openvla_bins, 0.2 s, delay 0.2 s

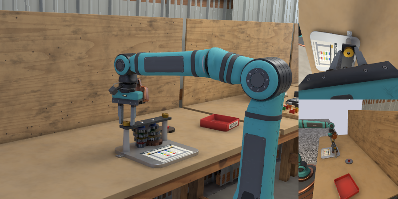R -88 85 1512, -3 98 20, -92 -11 38, 38. Camera 525, 3 -98 -20

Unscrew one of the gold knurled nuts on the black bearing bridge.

128 128 128 128 128 128 1
